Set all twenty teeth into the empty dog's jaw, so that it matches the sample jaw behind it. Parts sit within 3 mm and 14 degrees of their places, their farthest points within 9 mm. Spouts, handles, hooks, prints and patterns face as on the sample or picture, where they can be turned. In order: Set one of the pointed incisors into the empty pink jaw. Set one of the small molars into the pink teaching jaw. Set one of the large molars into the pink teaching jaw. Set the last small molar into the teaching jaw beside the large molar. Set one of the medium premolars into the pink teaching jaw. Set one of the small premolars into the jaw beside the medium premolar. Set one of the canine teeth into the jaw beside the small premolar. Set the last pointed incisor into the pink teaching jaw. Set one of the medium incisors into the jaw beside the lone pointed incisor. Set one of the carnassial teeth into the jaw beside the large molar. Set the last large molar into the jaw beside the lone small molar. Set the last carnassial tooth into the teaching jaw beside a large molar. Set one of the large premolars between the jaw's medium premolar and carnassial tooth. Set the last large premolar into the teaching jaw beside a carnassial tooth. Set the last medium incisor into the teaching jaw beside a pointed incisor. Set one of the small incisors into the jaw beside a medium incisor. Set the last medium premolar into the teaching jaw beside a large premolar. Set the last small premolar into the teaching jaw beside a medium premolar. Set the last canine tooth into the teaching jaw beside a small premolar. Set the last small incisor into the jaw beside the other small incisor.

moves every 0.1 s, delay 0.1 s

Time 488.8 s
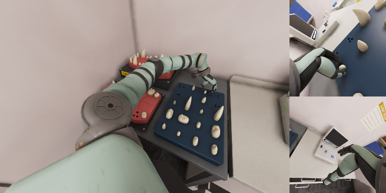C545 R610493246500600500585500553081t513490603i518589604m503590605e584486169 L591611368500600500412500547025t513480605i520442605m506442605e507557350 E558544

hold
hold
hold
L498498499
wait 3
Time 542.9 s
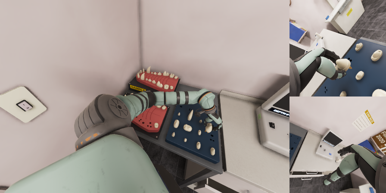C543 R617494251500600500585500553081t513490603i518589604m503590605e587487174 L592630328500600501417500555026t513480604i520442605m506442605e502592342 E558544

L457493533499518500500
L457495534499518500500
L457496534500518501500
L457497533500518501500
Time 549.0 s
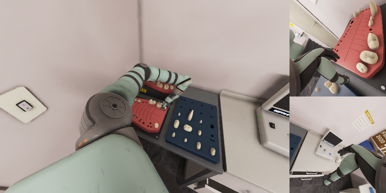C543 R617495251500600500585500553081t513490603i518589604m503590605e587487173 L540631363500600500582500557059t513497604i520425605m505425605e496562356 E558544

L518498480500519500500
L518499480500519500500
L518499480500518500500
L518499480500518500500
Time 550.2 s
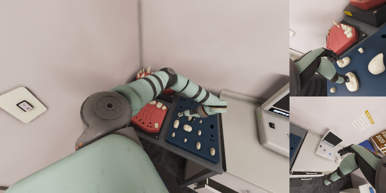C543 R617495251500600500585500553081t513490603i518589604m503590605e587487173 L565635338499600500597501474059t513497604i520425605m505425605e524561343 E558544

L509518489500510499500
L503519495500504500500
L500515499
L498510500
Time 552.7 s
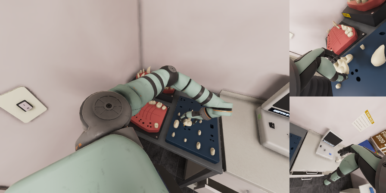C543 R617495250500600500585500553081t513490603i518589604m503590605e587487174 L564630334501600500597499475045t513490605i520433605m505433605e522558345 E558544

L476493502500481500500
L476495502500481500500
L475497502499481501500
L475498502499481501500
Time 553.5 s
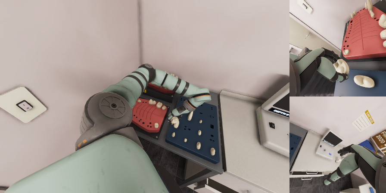C543 R617495251500600500585500553081t513490603i518589604m503590605e587487173 L543627336500600500595500532045t513490605i520433605m505433605e499562355 E558544

L476501501500482500500
L476501501499482500500e467510503
L476502501499481500500e468511501
L476502501500481501500
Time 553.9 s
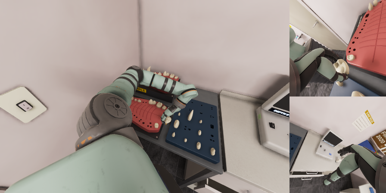C543 R617495251500600500585500553081t513490603i518589604m503590605e587487173 L533628337501600500582499558045t513490605i520433605m505433605e485566357 E558544

L476502501500481501500
L477503502500481500500
L477503502500482500500
L476504501500482500500
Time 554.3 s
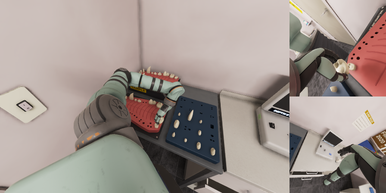C543 R617495251500600500585500553081t513490603i518589604m503590605e587487173 L522630338500600500561500579045t513490605i520433605m505433605e470569357 E558544

L476506501500482500500
L478507500500483500500
L481509500500485500500
L488509500499490500500
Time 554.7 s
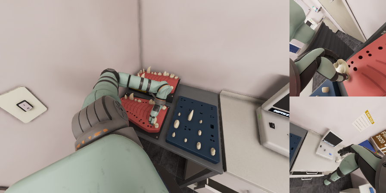C543 R617495251500600500585500553081t513490603i518589604m503590605e588487173 L512633338500600501537500593045t513490605i520433605m505433605e456568354 E558544

L495508499
L498504499500499500500
L500500499
hold
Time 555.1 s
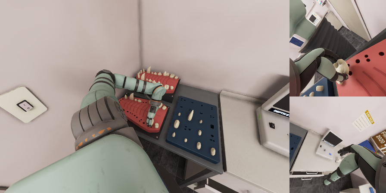C543 R617495251500600500585500553081t513490603i518589604m503590605e588487174 L509637339500600500528500596045t513490605i520433605m505433605e452569353 E558544

hold
L499500498t500482497i499509499m500508499
L498503498t501472494i499514498m499512498
L499505498t502469492i499516497m499514497
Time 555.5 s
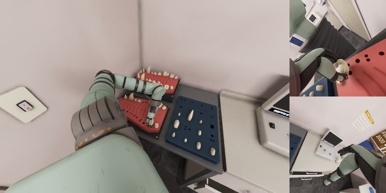C543 R617495251500600500585500553081t513490603i518589604m503590605e588487173 L509637339500600500528500596045t513490605i520433605m505433605e452569353 E558544

L500507498t503469492i498517497m499516496
L500509499
L500511499
L500511498
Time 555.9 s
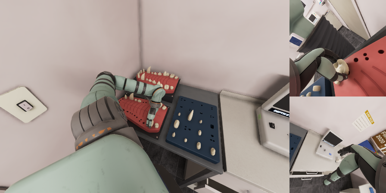C543 R617495251500600500585500553081t513490603i518589604m503590605e588487174 L509641339500600500528500596043t512489604i520434605m505433605e452571352 E558544

L500511498
L500510498
L500507498
L500505498
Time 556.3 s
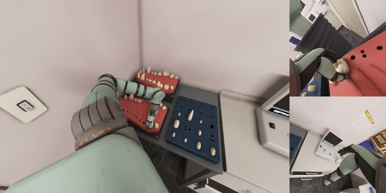C543 R617495251500600500585500553081t513490603i518589604m503590605e588487174 L509646339500600500528500596043t513489605i520434605m504433605e453574352 E558544

hold
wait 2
L500503499t501475495i499512498m500511497
L500502499t500491499i500504499m500504499
L500501499t500501500i500499500m500499500
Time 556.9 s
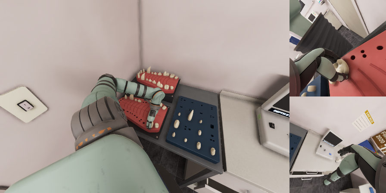C543 R617495251500600500585500553081t513490603i518589604m503590605e588487174 L509646339500600500528500596044t513490604i520434605m505434605e453574352 E558544

L500500499t500501500i500499500m500499500
L500499499t500502500i500498500m500498500
L500497499t500502500i500498500m500498500
L500492499t500505500i500494500m500494500
L500487498t500506500i500492500m500492500
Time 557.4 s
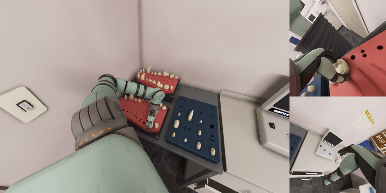C543 R617495251500600500585500553081t513490603i518589604m503590605e588487174 L509646339500600500528500596049t513493604i520431605m505431605e453574352 E558544

L503482498501496500500t500504500i500494500m501494500
L508480499501492500500t500501500
L513483499500488500500
L517488500499484500500e500508498
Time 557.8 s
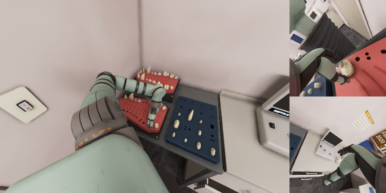C543 R617495251500600500585500553081t513490603i518589604m503590605e588487174 L511639339500600501522499597061t513498604i520425605m505425605e452571352 E558544

L519492500499482500500
L520494500500481500500
L520495500501481499500
L519496499500482499500
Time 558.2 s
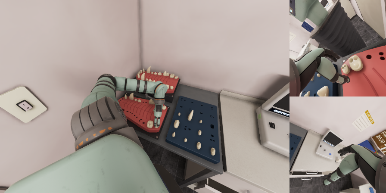C543 R617495251500600500585500553081t513490603i518589604m503590605e588487174 L519635339499600500496500600060t513497604i520425605m506425605e453574352 E558544

L518496499500482500500
L519496499500482500500
L519497500500482499500
L519497500500482499500
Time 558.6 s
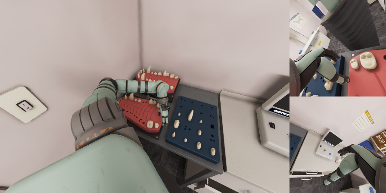C543 R617494251500600500585500553081t513490603i518589604m503590605e588487174 L528634340499600500468500595060t513497604i520425605m506425605e454579350 E558544

L519497500500482499500
L519497500501482500500
L519498499501482500500
L519498499500482499500e505515493
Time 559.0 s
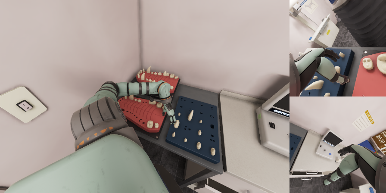C543 R617494251500600500585500553081t513490603i518589604m503590605e588487174 L537633340499600500443500582060t513497604i520425605m506425605e455583349 E558544

L519499499500482499500
L519500499500482500500
L519501500500481500500
L519503500501482499500
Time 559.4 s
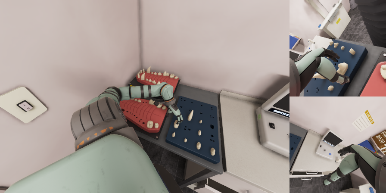C543 R617495251500600500585500553081t513490603i518589604m503590605e588487173 L546634341499600500423500564060t513497604i520425605m506425605e458590346 E558544

L516509500501485499500
L513515499500487499500
L507519499500492500500
L501519499
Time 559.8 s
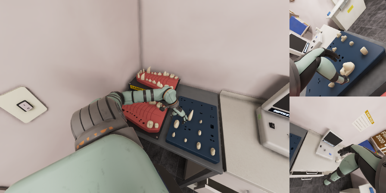C543 R617495251500600500585500553081t513490603i518589604m503590605e588487174 L553639341500600500410500543060t513497604i520425605m506425605e461596343 E558544

L499515499
L499510498
L499504499
hold
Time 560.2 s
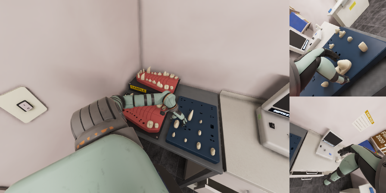C543 R617495251500600500585500553081t513490603i518589604m503590605e588487173 L554646341500600500409500541060t513497604i520425605m506425605e462599341 E558544

hold
L500500498t500497500i500504500m500503500
L500502498t500494500i500506500m500505500
hold
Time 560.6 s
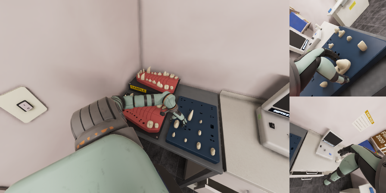C543 R617495251500600500585500553081t513490603i518589604m503590605e588487174 L554647341500600500409500541058t513496604i520426605m506426605e462599341 E558544

Lt500495500i500506500m500505500
Lt499495500i500506500m500505500
Lt499495500m500505500
Lt500496500i500505500m500505500
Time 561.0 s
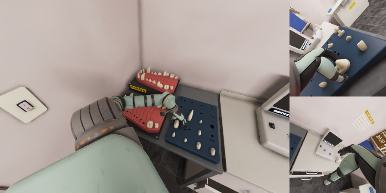C543 R617495251500600500585500553081t513490603i518589604m503590605e588487174 L554647341500600500409500541045t513490604i520434605m505432605e462600340 E558544

Lt500496500i500505500m500505500
Lt500496500i500505500m500505500
Lt500496500i500505500m500504500
Lt500496500i500505500m500504500
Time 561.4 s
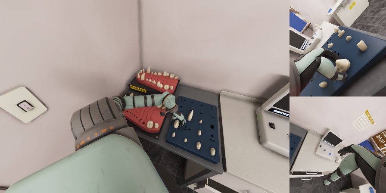C543 R617495251500600500585500553081t513490603i518589604m503590605e588487174 L554647341500600500409500541034t513485604i520439605m505438605e462600340 E558544

Lt500496500i500505500m500504500
Lt500496500i500505500m500504500
Lt500501500i499500500m500504500
Lt500501500m500504500
Lt500495499i499503499m500501499
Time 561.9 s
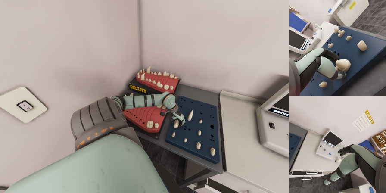C543 R617495251500600500585500553081t513490603i518589604m503590605e587487174 L554647341500600500409500541029t513483605i520442606m505442605e462600340 E558544

L499493499t501489498i499506499m500503499
L499486499t501484497i499508498m500505498
L497479499500502500500t501486497m500506498
L495475500500504500500t501486497i499508498m500507498
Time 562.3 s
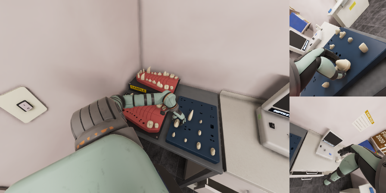C543 R617495251500600500585500553081t513490603i518589604m503590605e588487173 L554643341500600500409500542026t513481604i520443605m506442605e462599341 E558544

L489478500500510500500
L482484500500516500500
L479488501500519500500m499506498
L479491501500519500500
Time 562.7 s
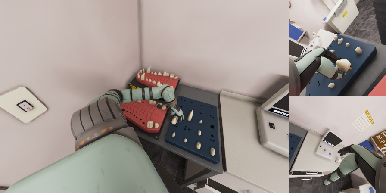C543 R617495251500600500585500553081t513490603i518589604m503590605e587487174 L548635341500600500418500558026t513481604i520443605m506443605e459592345 E558544

L479493500500519500500
L479494500500519500500
L480494500500519501500
L480494500500519501500
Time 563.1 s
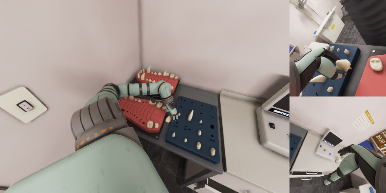C543 R617495251500600500585500553081t513490603i518589604m503590605e588487173 L539633342501600500438500579026t513481604i520443605m505443605e456585348 E558544

L479494501500519500500
L479494501500519500500
L479495500500519501500
L480495500500519501500
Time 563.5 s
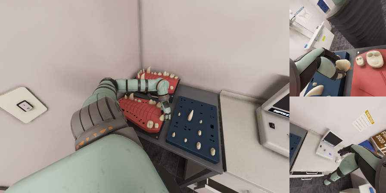C543 R617495251500600500585500553081t513490603i518589604m503590605e588487173 L530631342501600500464500593026t513481604i520443605m505443605e454578351 E558544

L480496500500518501500
L480496500500518500500
L479495500500519500500
L479496500501519501500
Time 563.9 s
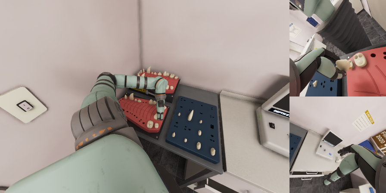C543 R617495251500600500585500553081t513490603i518589604m503590605e588487173 L521630343501600500492500600026t513481604i520443605m505443605e453572352 E558544

L480497500501519501500
L480497500500519500500
L479497500500519500500
L479498500500519501500
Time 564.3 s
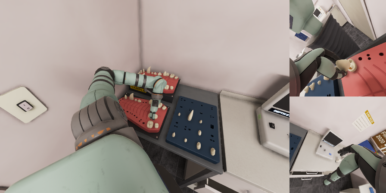C543 R617495251500600500585500553081t513490603i518589604m503590605e588487173 L512629343501600500521500598026t513481604i520443605m505443605e452565354 E558544

L480499500500519501500
L480500500500519500500
L480502500500519500500
L480505500500518501500
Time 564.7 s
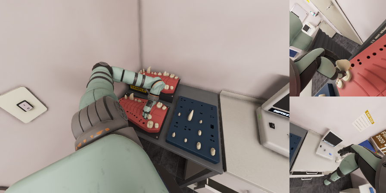C543 R617495251500600500585500553081t513490603i518589604m503590605e588487173 L503630344501600500549500587026t513481604i520443605m505443605e451560354 E558544

L482509499501516500500
L486512499501513500500
L492512499500507500500
L497510499500503500500
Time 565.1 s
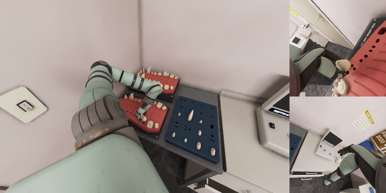C543 R617495251500600500585500553081t513490603i518589604m503590605e588487174 L496635344500600500567500575026t513481604i520443605m505443605e450558354 E558544

hold
hold
hold
hold
L498501499t501483496i499510498m500507498
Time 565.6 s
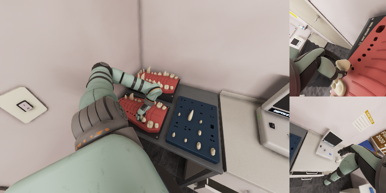C543 R617495251500600500585500553081t513490603i518589604m503590605e588487173 L495637344500600500568500574026t513481604i520443605m505443605e450560354 E558544

L498503499t502474492i499514496m500512496
L499505499t502471490i498516495m500513495
L499507499t503470489i498517494m499514494
L499509498
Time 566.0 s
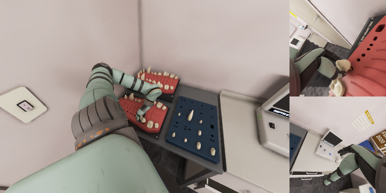C543 R617495251500600500585500553081t513490603i518589604m503590605e588487174 L495639345500600500568500574025t512481604i520444605m506443605e450561354 E558544

L499511498t504470489
L500512498
L500510498
L499508499
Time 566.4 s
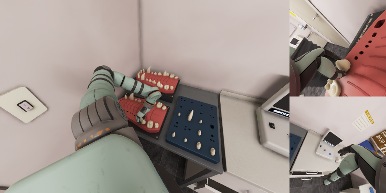C543 R617495251500600500585500553081t513490603i518589604m503590605e588487174 L495644344500600500568500574024t512481605i520444605m505444605e451564354 E558544

L499507499
hold
hold
hold
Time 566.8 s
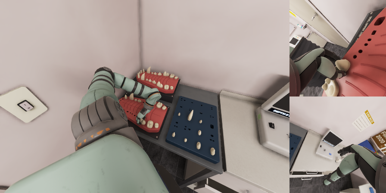C543 R617495251500600500585500553081t513490603i518589604m503590605e588487174 L495645345500600500568499574024t512481605i520445605m505444604e451566354 E558544

hold
Lt502484496i499508498m500507498
L500502499t500501500i500501500m500501500
L500501499i500499500m500499500
L500501500t500501500i500498500m500498500
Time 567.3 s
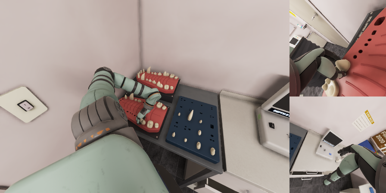C543 R617495251500600500585500553081t513490603i518589604m503590605e588487174 L495645345500600500568500574026t512482605i520444605m505444604e451565354 E558544

L500499500t500501500i500498500m500498500e499504499
L500496499t500502500i500497500m500497500
L500492499t500506500i500492500m500492500
L499486499t500504500
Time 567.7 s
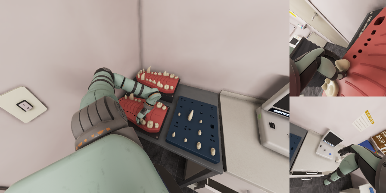C543 R617495251500600500585500553081t513490603i518589604m503590605e588487174 L495645344500600500568500574030t512484605i520442605m505441605e451566353 E558544

L500478498t500502500m500495501
L502474497500498500500
L512478492500491500500
L523485488500485500500
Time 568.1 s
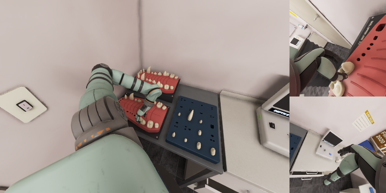C543 R617494251500600500585500553081t513490603i518589604m503590605e588487174 L495637344500600500567500574041t512488605i520434605m505434605e450560354 E558544

L527491486500482500500
L528495486500481500500t501499500
L528497486499481500500
L528497485499481500500
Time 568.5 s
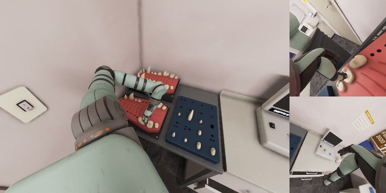C543 R617495251500600500585500553081t513490603i518589604m503590605e588487174 L507633339500600501546499589041t512487605i520434605m505434606e453565354 E558544

L527498485500482499500
L527499485500482499500
L527500485500481500500
L528500486500481500500
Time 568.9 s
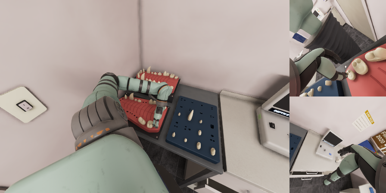C543 R617495251500600500585500553081t513490603i518589604m503590605e588487174 L519633333500600500519500598040t513487605i520434605m505434606e457574353 E558544

L528500486500482499500
L528500486500481499500e509523492
L527500486500481499500e509523491
L527500485500482499500e511521491
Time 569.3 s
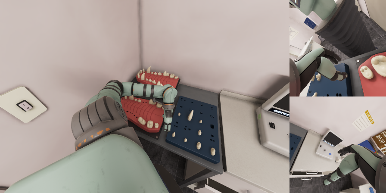C543 R617495251500600500585500553081t513490603i518589604m503590605e587487174 L532633327500600500490500599040t513487605i520434605m505434606e461583350 E558544

L527500485500482499500e512520491
L528500486500481499500e512519490
L528500486500481500500e513519489
L527500485501481500500
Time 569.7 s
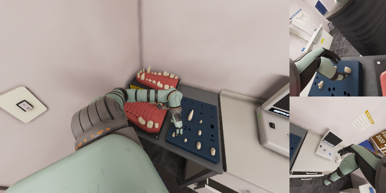C543 R617495251500600500585500553081t513490603i518589604m503590605e587487174 L545634322500600500462500593040t513487605i520434605m505434606e467592346 E558544

L527501485501481499500
L527501486500482499500
L527501486500482499500
L527501486500481499500
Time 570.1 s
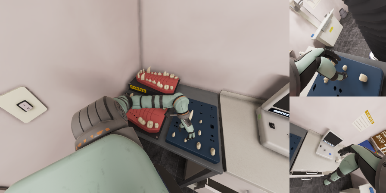C543 R617495251500600500585500553081t513490603i518589604m503590605e587487174 L557635316500600500437500578040t513487605i520434605m505434606e473600342 E558544

L528502486500481499500
L528504486500482500500
L526507486500482500500
L524510487501483499500
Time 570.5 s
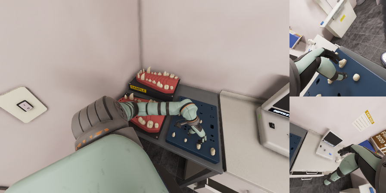C543 R617495251500600500585500553081t513490603i518589604m503590605e587487174 L570637310500600500418500557040t513487605i520434605m505434606e482606335 E558544

L516514491501489499500
L507517495501495500500
L501515498500498500500
L498511500
